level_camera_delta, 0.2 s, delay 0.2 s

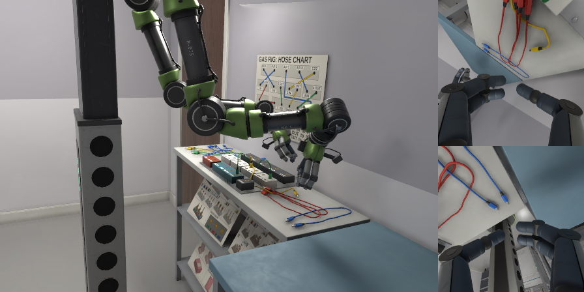R 254 354 950, -28 95 -12, -2 -13 -99, 16, tips 0 -17 130, 12 16 130, -12 16 131. L 283 354 1224, 25 62 -74, 65 46 60, 16, tips 0 17 129, 12 -16 131, -12 -16 131. Base. Camera 1334, 1 24 97, 100 -3 0

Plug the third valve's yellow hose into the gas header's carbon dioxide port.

R500500500500500500501t500500500i500500500m500500500 L527535475522530490501t500500500i500500500m500500500 B500500500
